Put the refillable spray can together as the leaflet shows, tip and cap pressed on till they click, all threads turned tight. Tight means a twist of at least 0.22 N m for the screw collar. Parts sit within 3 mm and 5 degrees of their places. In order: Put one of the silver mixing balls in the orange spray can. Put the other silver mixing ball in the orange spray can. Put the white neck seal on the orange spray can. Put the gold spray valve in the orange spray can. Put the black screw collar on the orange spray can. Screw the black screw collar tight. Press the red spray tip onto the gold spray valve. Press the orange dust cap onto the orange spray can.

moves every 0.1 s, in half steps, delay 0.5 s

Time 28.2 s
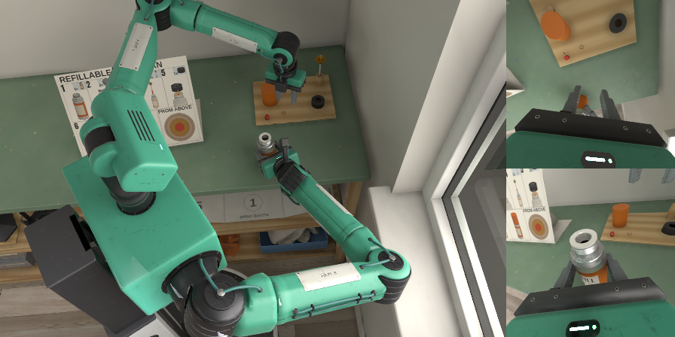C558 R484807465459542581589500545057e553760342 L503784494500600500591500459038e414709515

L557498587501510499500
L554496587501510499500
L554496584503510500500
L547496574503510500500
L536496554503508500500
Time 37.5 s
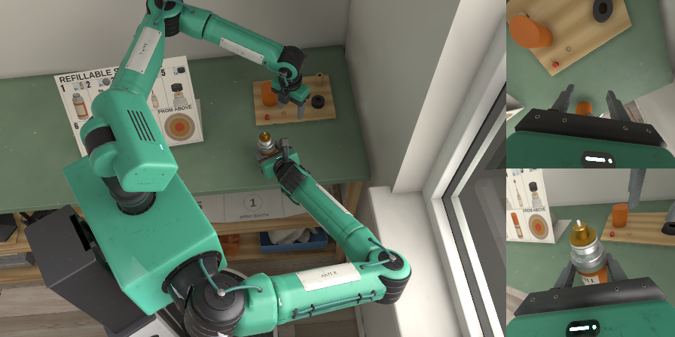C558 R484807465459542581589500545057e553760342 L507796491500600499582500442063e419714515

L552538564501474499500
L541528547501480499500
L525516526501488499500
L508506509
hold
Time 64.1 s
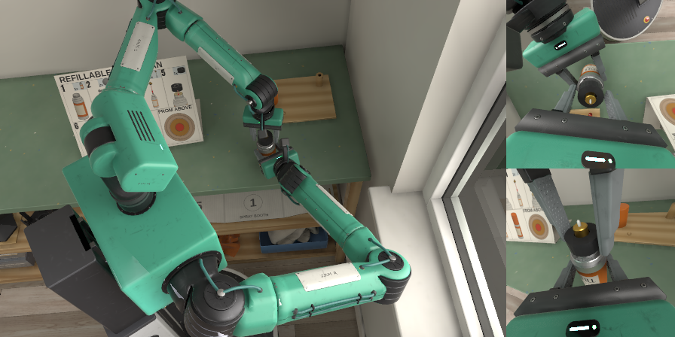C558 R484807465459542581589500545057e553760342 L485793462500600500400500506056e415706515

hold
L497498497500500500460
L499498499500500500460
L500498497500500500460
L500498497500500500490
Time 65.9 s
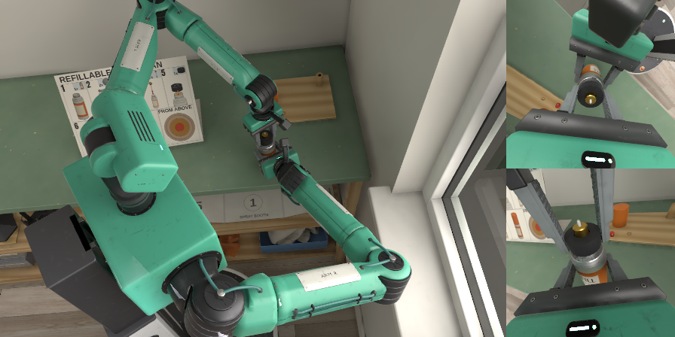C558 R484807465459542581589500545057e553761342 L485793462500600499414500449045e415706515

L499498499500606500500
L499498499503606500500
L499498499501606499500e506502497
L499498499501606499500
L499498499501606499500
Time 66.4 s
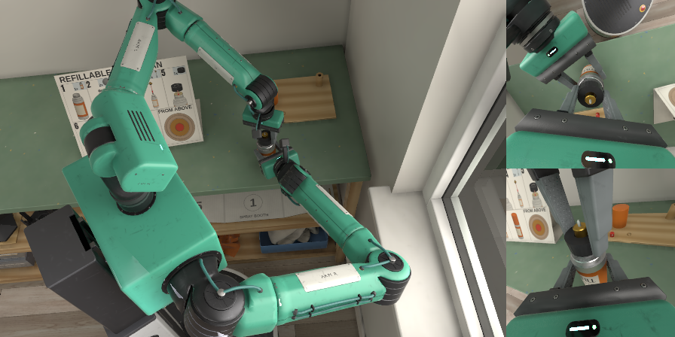C558 R484807465459542581589500545057e553761342 L485793462500600499409500541045e415707515

L499498499501606499500e504500499
L500498497501606499500
L500498497501606499500
L500498497501606499500e504502499
L499498499501606499500
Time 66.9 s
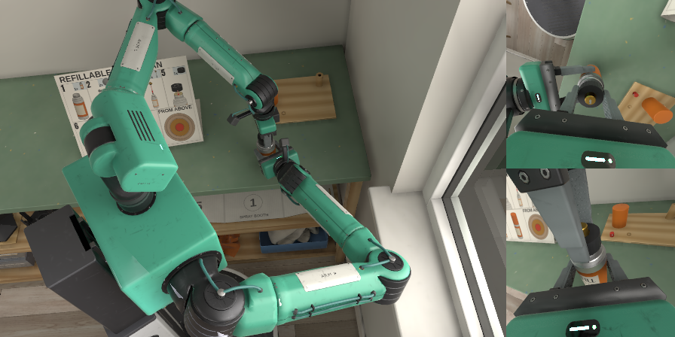C558 R484807465460542581589499545057e553761342 L485794462499600499482501598045e415707515

L499498499501606499500
L500498497501606499500e503502500
L500498497501602499500
L500498497501584499500e504496499
L500498497500566497500
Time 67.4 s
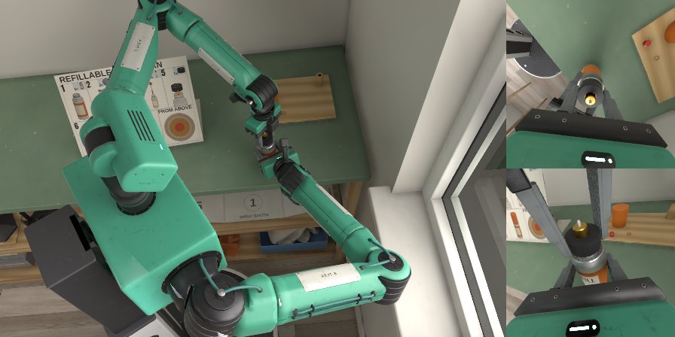C558 R484807465460542581589499545057e553761342 L485794462499600500570501572045e415707515

L499498499500554497500
L499498499501550499500
L500498497501550499500
L500498497501550499500
L500498497501550499500e500496500
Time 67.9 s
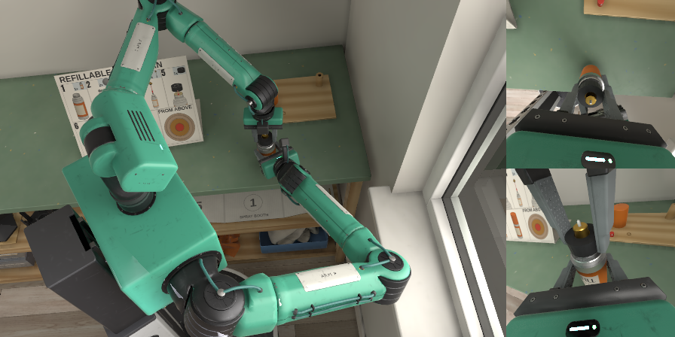C558 R484807465460542581589499545057e553761342 L485794462499600500600501490045e415707515

L500498497500548500500
L500498497500548500500
L500498497500550497500
L499498499500550497500
L497498497501550499500e504500499
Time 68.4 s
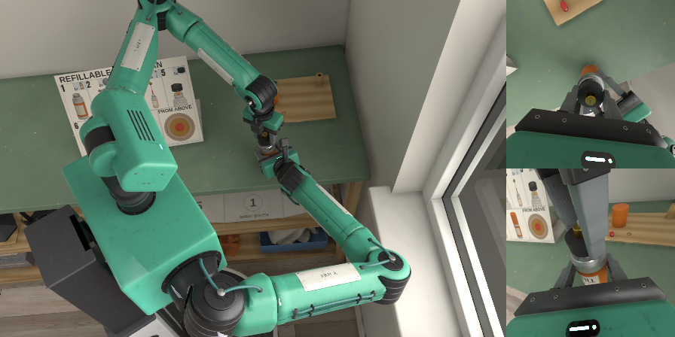C558 R484807465460542581589499545057e553761342 L485794462500600500584500446045e415708515

L499498496500550500500
L499498496500548500500
R500498497500500500500 L500498497500498500500
hold
hold
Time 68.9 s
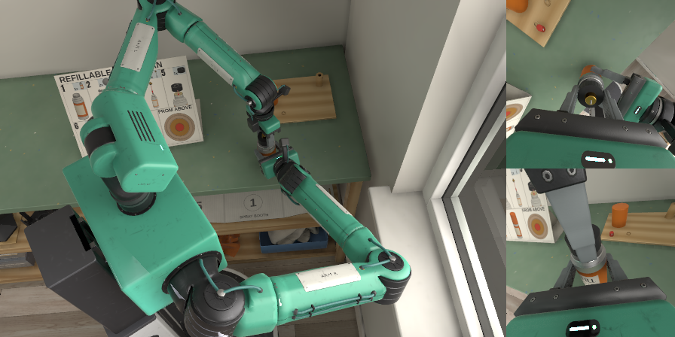C558 R484807465460543581590499545057e553761342 L485794462500600500556500417045e414708515

hold
hold
L497498497501496499511
hold
hold
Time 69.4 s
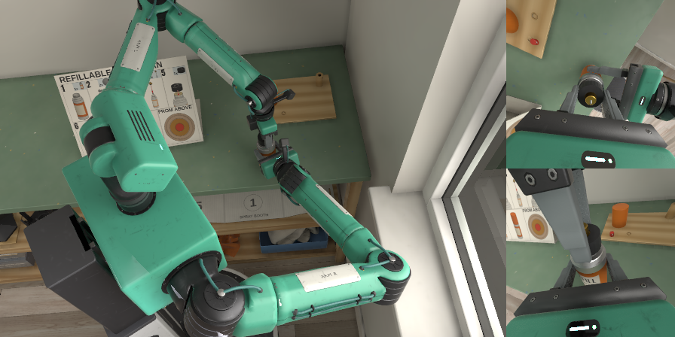C558 R484807465459542581589499545056e553760342 L485794462500600500536500407045e415708515

L500482497
L500462497501500501500
L501436501e489468497
L500418508500500500478e479462496
L500432517500488500500e475472500
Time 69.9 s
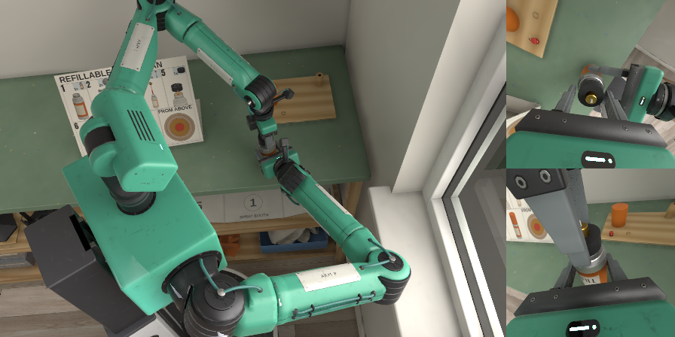C558 R485807465460543581590500544056e553761342 L485794462501600500537499407056e414708515

R497496497 L498468527500474500500e482494501
L501500533500466500500e484504504
L500516534500464500500
L500522537500464500500
L498526538501464501500
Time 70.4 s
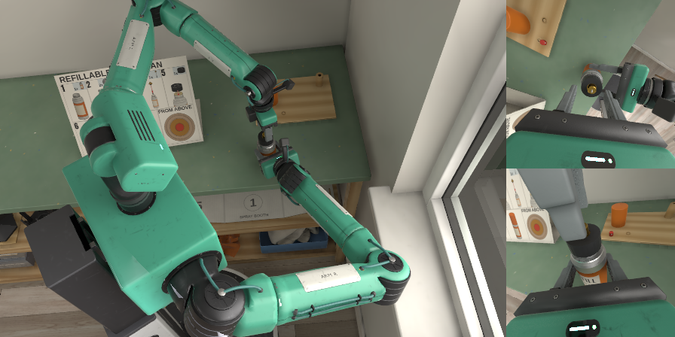C558 R485807465460543581590500544056e553761342 L485782463500600500538500407041e411703515

L498528538501466501500
L501528538500466500500
L500528540500464500500
L500526540501464499500e491510503
L498528538501464499500e496510501
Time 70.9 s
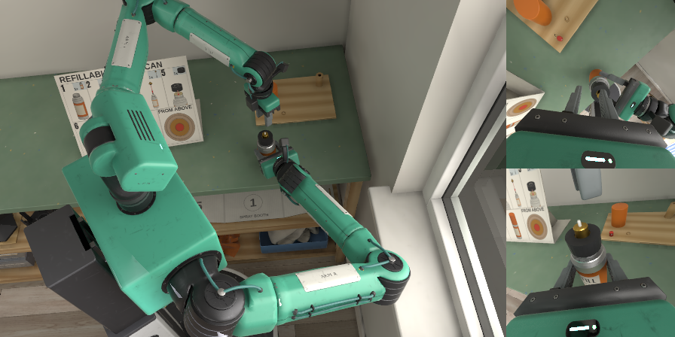C558 R484807465460543581590500544056e553761342 L485781472500600500562500422034e406703516

L500526540500464500500
L500528540500466500500
L500526540501466499500
L500526540501466499500
L500526540500464500500
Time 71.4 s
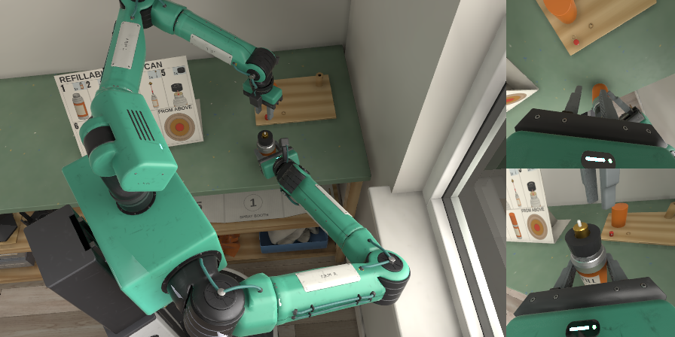C558 R484807465460543581590500544056e553761342 L485789483500600500584500445034e402707517

L500526537501464501500
L500524531501464501500
L500520525500466500500e506506500
L500518520501466499500e506502500
L500530517501476499500
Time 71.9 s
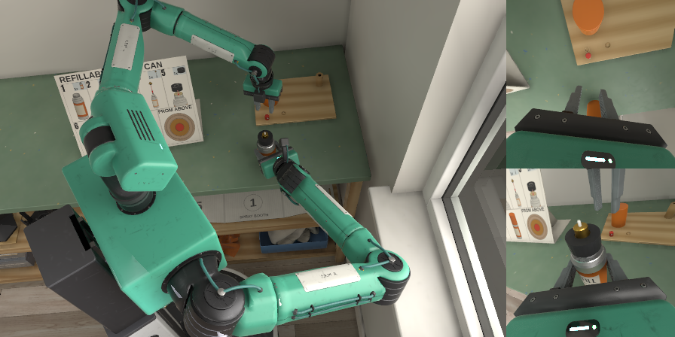C558 R484807465460543581590500544056e553761342 L485797494500600500597500474034e399711518

L500548523
L500556520500498500500
L498548510
L499530501
hold
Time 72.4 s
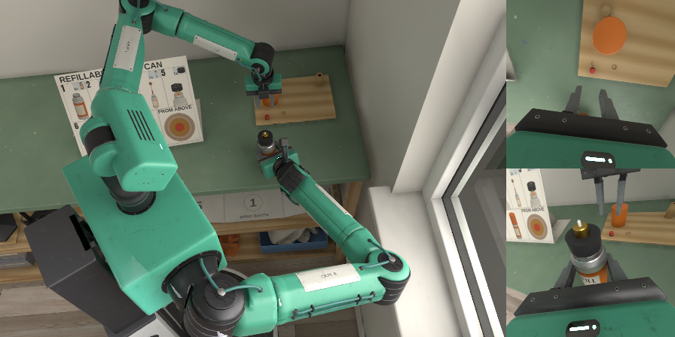C558 R484807465460543581590500544056e553761342 L485803503500600500600500506034e399713518

hold
hold
hold
hold
L500518497
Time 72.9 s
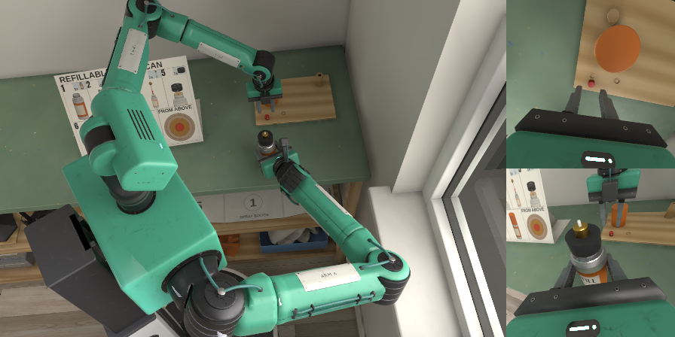C558 R484807465460543581590500544056e553761342 L484816507499600500599501511034e402719518

L500538497
L499546499
L500538500
L499524499e513508499
L499508499e510500499
L500500497
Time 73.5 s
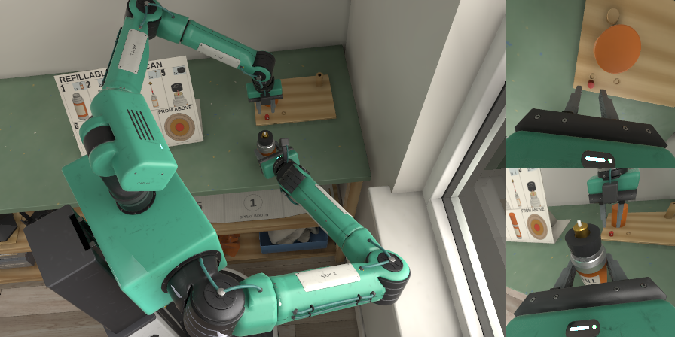C558 R484807465460543581590500544056e553761342 L485817507500600500599500511034e402719518

hold
hold
L499498499500500500466
hold
hold
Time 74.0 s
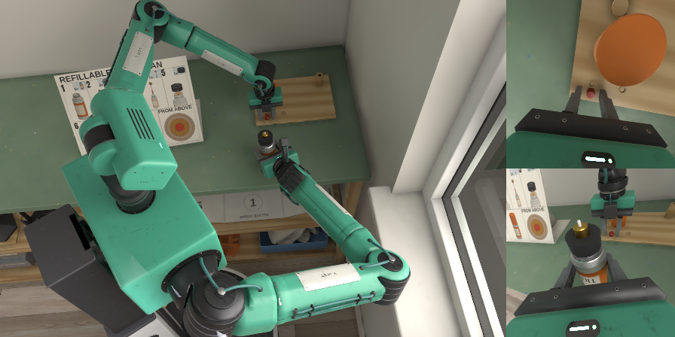C558 R484807465460543581590500544056e553761342 L485826507500600500599500511034e405723518

hold
L500492497
L500474497
L499450496
L499422490
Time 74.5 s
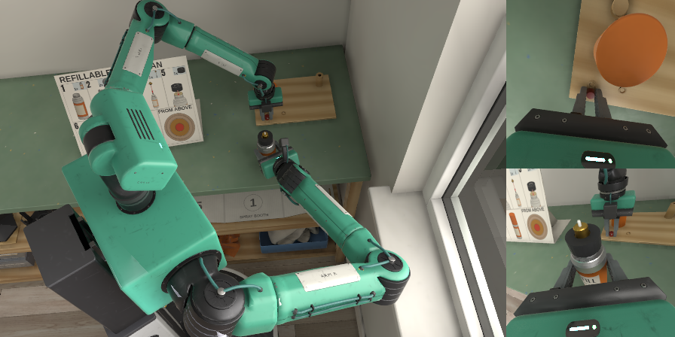C558 R484807465460543581590500544056e553761342 L485826508500600500599500511015e405723518

L499404482500502500500
L500406469500508500500e484460498
L498420460500516500500e496462496
L499442459501524501500e500476497
L500458463501532501500e509486497
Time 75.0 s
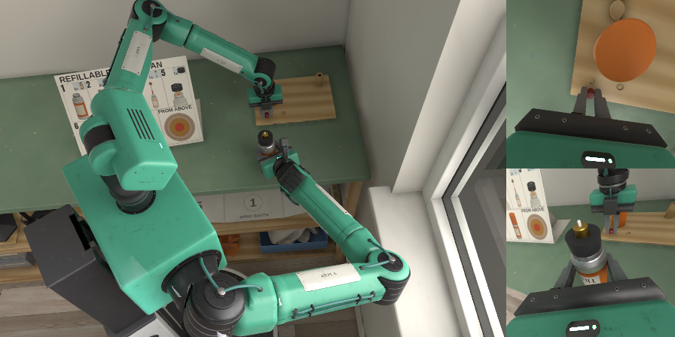C558 R484807465460543581590500544056e553761342 L485821507500600500599500511014e404721518

L499468462499536501500
L499466456499538501500
L498466449500538500500
L498466443500538500500
L499466442500538500500
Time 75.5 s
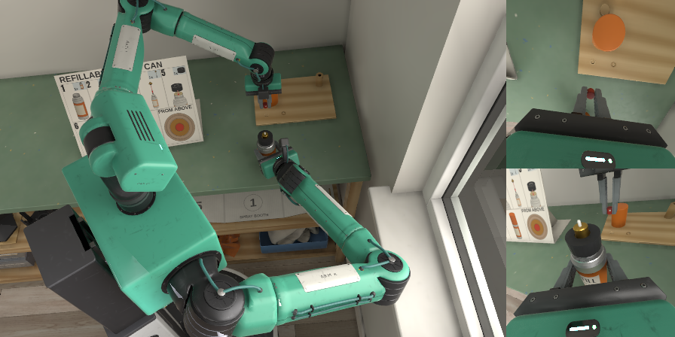C558 R484807465461543581590500544056e553761342 L485800500500600501600500500014e399712518

L499466442500538500500
L499466442500538500500e524480493
L496466442500536500500e526480492
L496466442500536500500e526480492
L498466443500538500500
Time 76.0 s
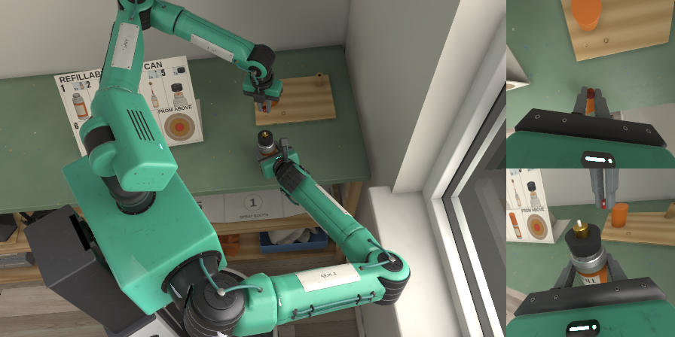C558 R484807465460543581590500544056e553761342 L485792489500600500594500467014e401709517

L498466443500538500500
L499468445500536500500
L499474456500528500500
L499482467499520501500
L499490482
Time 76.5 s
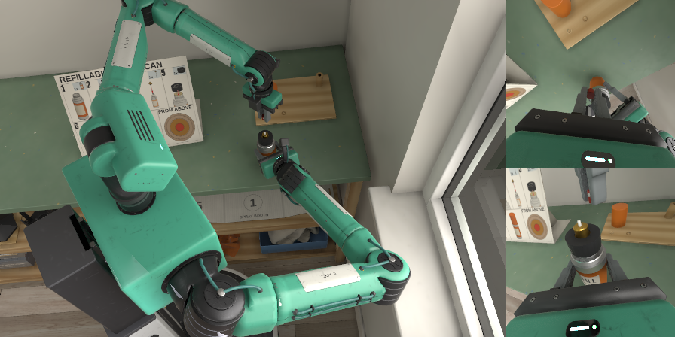C558 R484807465460543581590500544056e553761342 L485784474500600501578500437014e405704516

hold
hold
L500512497
L500526497501502499500
L500532497
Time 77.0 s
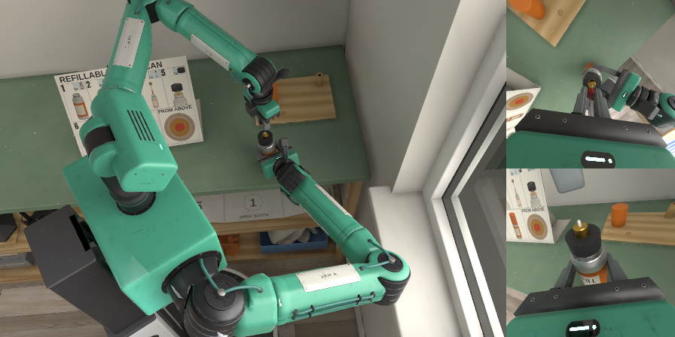C558 R484807465460543581590500544056e553761342 L485777463500600500557500418014e411700514

L497528497
L497516497
hold
L500498497
Le506494497
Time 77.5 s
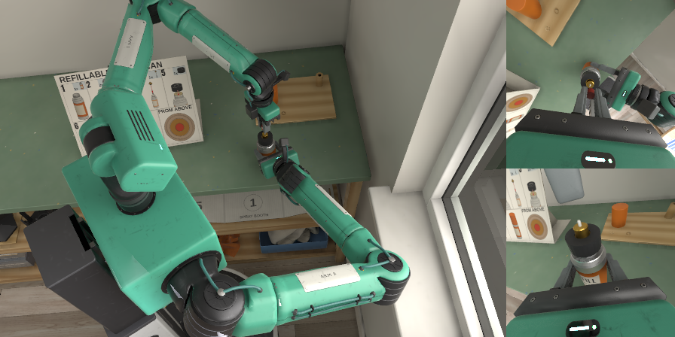C558 R484807465460543581590500544056e553761342 L485779462500600500556500417014e412701514

hold
hold
hold
L499500496
L499502496
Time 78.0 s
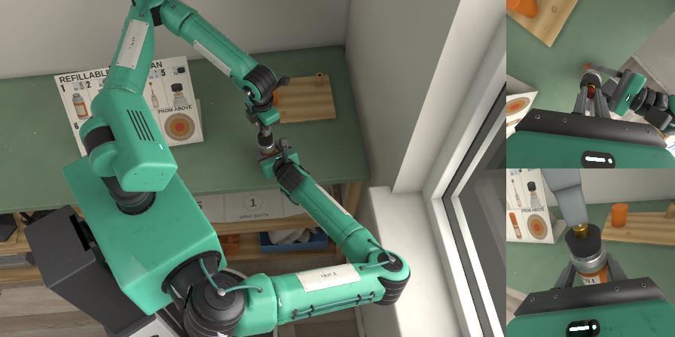C558 R484807465460543581590500544056e553761342 L485784462500600500556500417014e412704515

L500506497
L499508499
L497510497
L497512497
L499514496
L500518497
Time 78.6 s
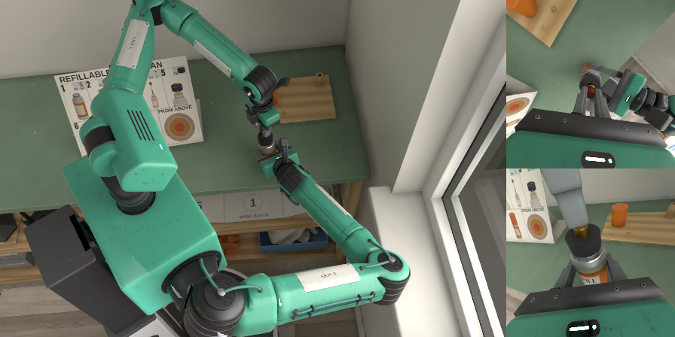C558 R484807465460543581590500544056e553761342 L485784462500600500556500417014e413703514

L499520499
L499518499
R499498499 L499498499
hold
hold
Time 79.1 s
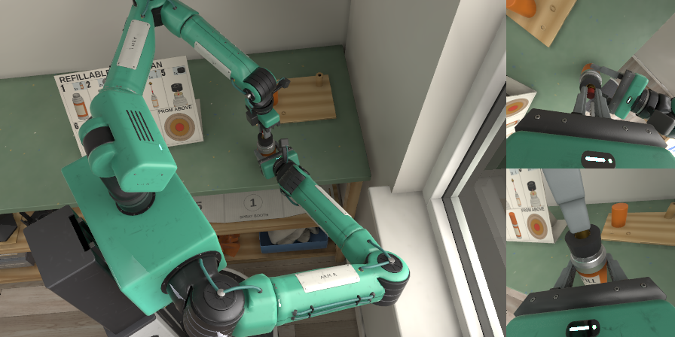C558 R484807465461543581590499544056e553762341 L485786462501600501556500417014e413704515

hold
hold
hold
L499498496500500500517
hold
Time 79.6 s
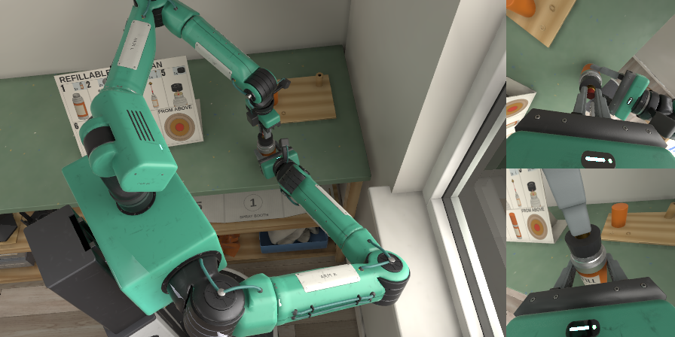C558 R484807465460543581590500544056e553762342 L485786462500600501556500417014e413704515

hold
L499498499
L499486499
L499464499
L500450514500500500540
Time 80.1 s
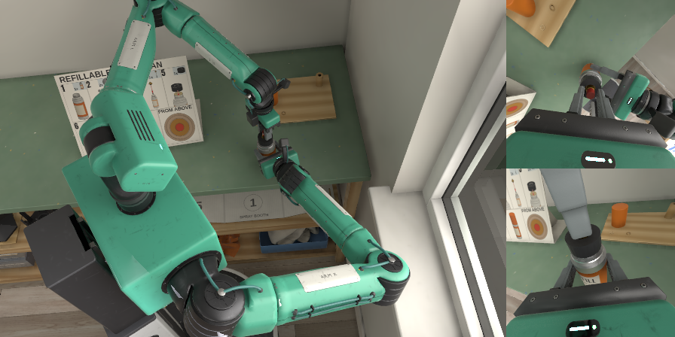C558 R484807465460543581590500544056e553762342 L485786462500600500556500417032e413704515

L502452545500500500540
L505474574500500500540
L505510591e463514508
L503536598e469522508
L505542599e476524507
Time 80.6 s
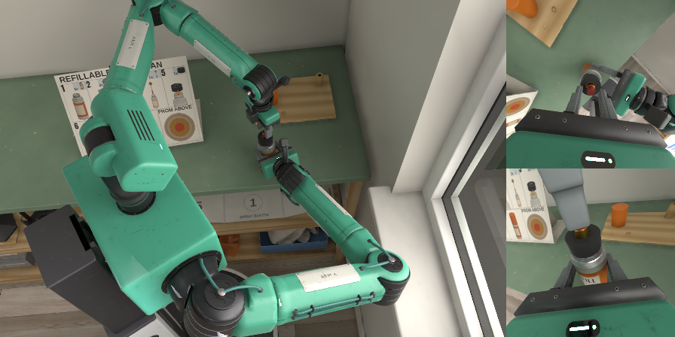C558 R484807465460543581590500544056e553762342 L485782462500600500556500417031e412703515

L505542596
L505542596
L503544598
L506542598500500500500
L506542598
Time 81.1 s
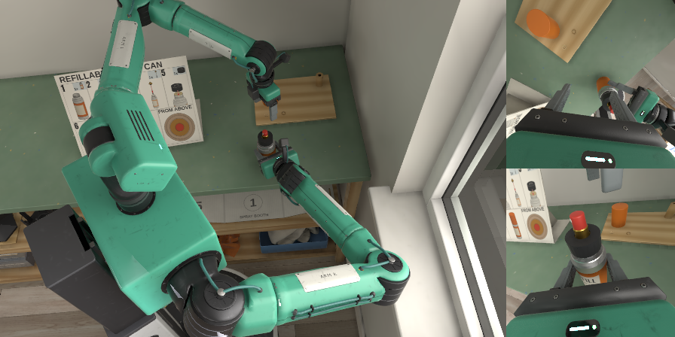C558 R484807465461543581590500544056e553762342 L486782484500600500556500417077e402705516

L506540595
L503536583e517512500
L502526562e517512500
L502512537e514510500
L501504513
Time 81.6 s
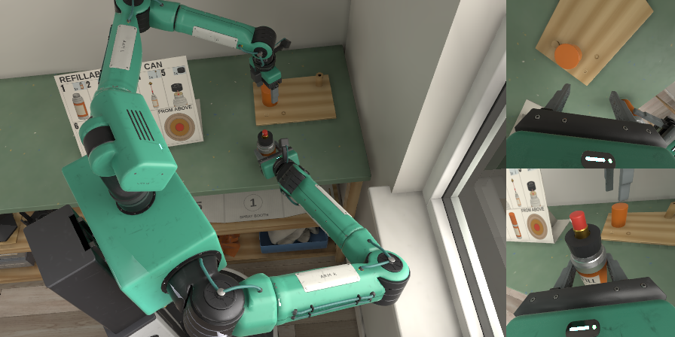C558 R484807465461543581590500544056e553762341 L487794510500600499555499417077e397712518

hold
hold
hold
L500514497
L500532497
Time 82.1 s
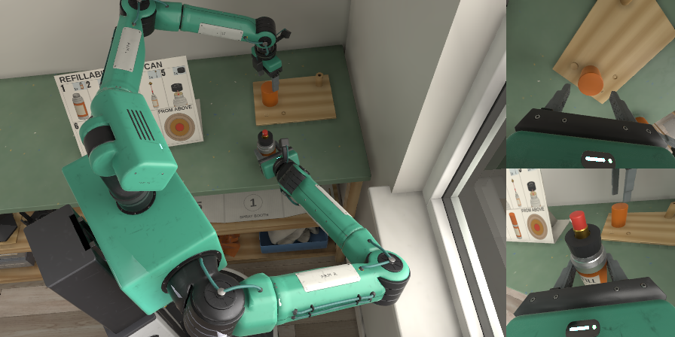C558 R484807465460543581590500544056e553762341 L487802528500600499556499417077e399716518

L499550496
L499556496
L499548496
L499532496
L499516496503500500500
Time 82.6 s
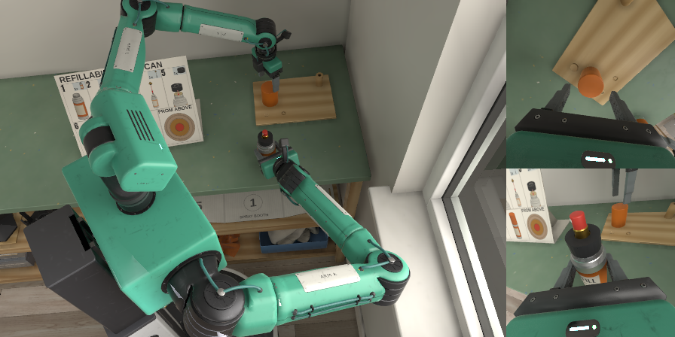C558 R484807465461543581590499544056e553762341 L487804527500600499556499417077e400716518

L500508497
hold
hold
hold
L499496496500500500460
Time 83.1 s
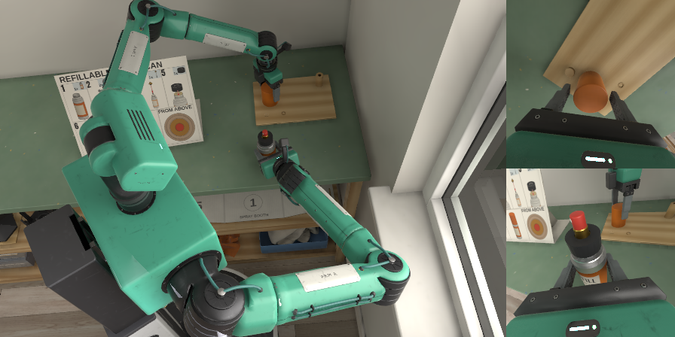C558 R484807465461543581590500544056e553762341 L487816527500600499556499417077e402722518

L499498496500500500460
L500498497500500500460
L499498499500500500460
L499498499500500500490
L497498497500500500490
L499486496500500500490
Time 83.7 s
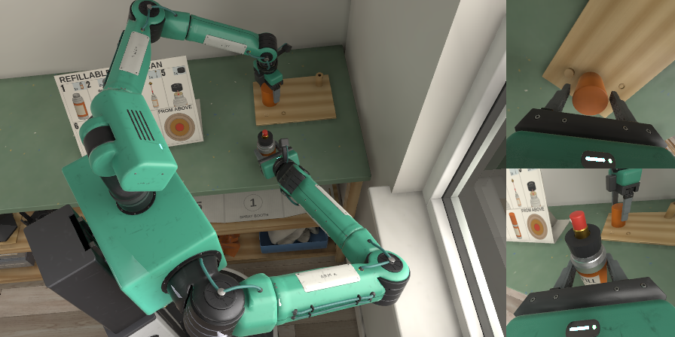C558 R484807465461543581590500544056e553762341 L488817527500600500556500417074e403722518

L500466497
L500438494e494474500
L499414487e487460498
L497404475500498500500
L495408458500494500500
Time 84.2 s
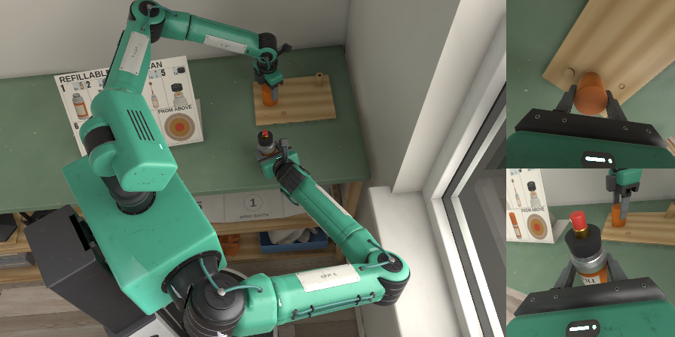C558 R484807465461543581590500544056e553762341 L487817527500600500556500417054e403722518

L496420442500486500500
L495438429499474501500
L495450418499468501500
L495454409500468500500
L492454404500470500500e511472494
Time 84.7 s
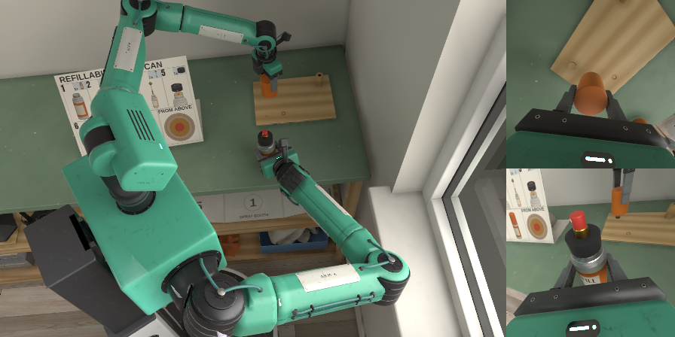C558 R484807465461543581590499544056e553762341 L487801525500600500556500417054e399715518

L492454401499470501500e517470495
L494454400499470501500e520472495
L494456400499470501500e528472492
L494456400499472499500e531470489
L492456401499472499500
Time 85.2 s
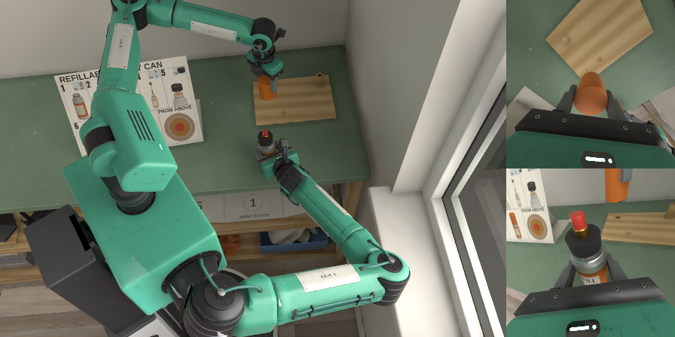C558 R484807465460542581590500544056e553762341 L487785506500600500573500431054e396709517

L494458408500470500500
L495464418499470501500
L496484436499478501500
L495510458
L497520477
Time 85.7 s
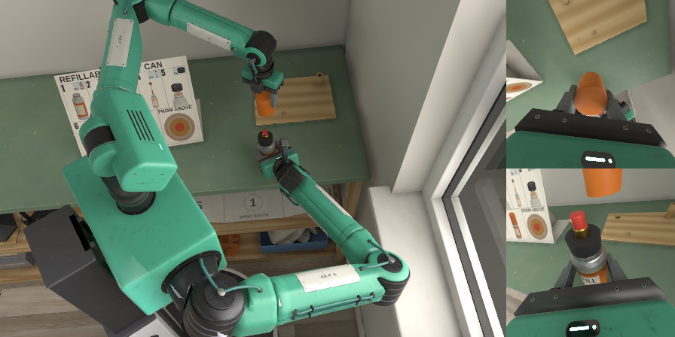C558 R484807465460542581590500544056e553762341 L486773481500600500588500453054e401701515

L499512490
hold
hold
L499514499e506504500
L499532499e507506501
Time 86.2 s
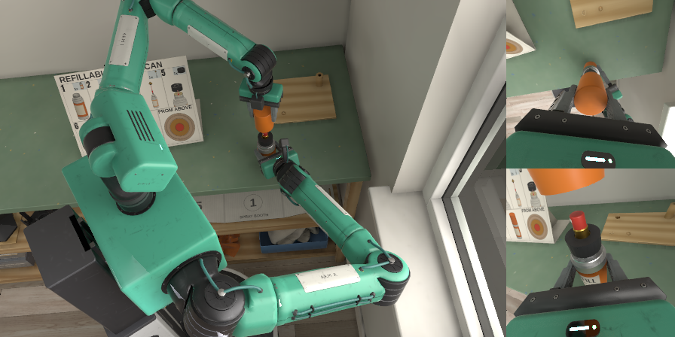C558 R484807465460542581590500544056e553762342 L485768463500600500596501472054e409695513

L500552497
L500562497
L500558497
L499540496
L499520496
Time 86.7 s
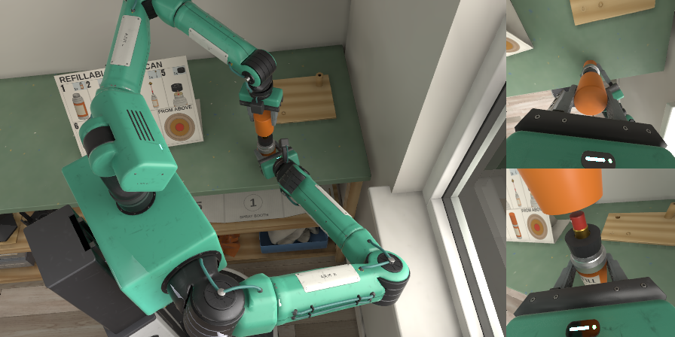C558 R484807465461543581590499544056e553762341 L485771462500600500596500472054e410696513

hold
L499498499
hold
hold
hold
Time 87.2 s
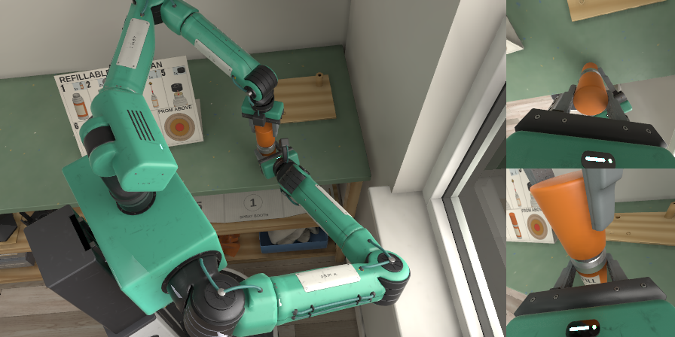C558 R484807465460543581590500544056e553762342 L485785462500600500596500472055e413702514

hold
L499502499
L499504499
L499508499
L500510497
L499510496
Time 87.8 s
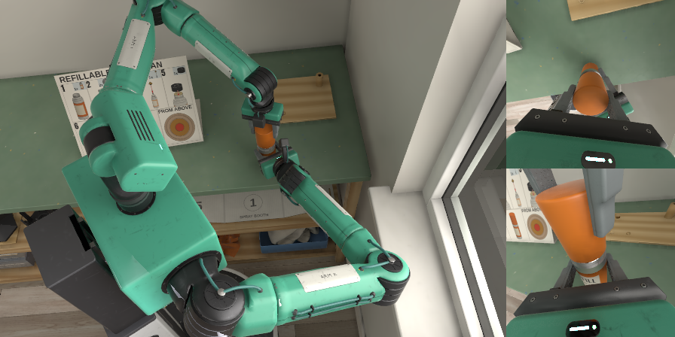C558 R484807465460543581590500544056e553762341 L485786462500600500596500472057e413702514

L500510497
L500510497
L500510497
L499514499
L499518499
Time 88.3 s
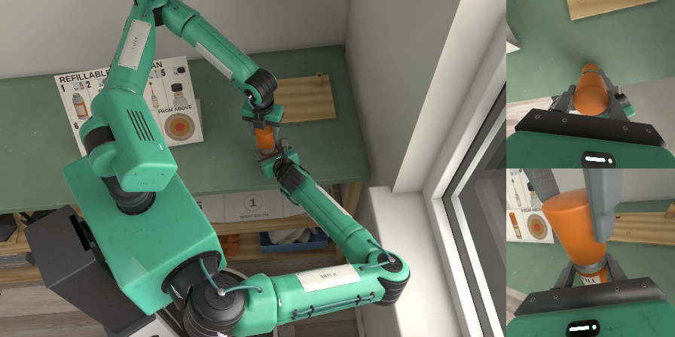C558 R484807465460543581590500544056e553762341 L485788462500600500596500472057e414703514

R500498500500500500500 L500498500
L500498500
R500500497
hold
hold
